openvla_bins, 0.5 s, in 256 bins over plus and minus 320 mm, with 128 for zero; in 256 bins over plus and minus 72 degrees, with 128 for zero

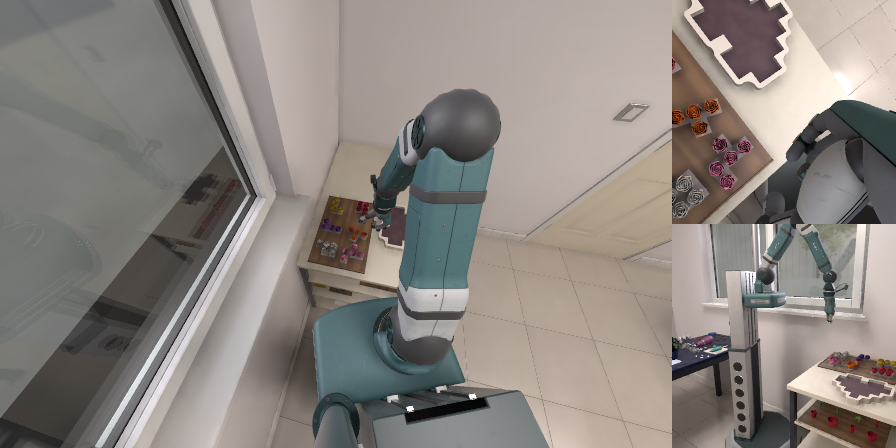R 117 8 849, -60 43 68, 80 37 48, 22, tips 17 21 106, 17 73 107, 6 43 74. Base. Camera 1006, 0 -56 -83

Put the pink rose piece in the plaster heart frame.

128 136 140 128 128 128 59 128 128 128 128 128 128 128 128 128 128 128 128
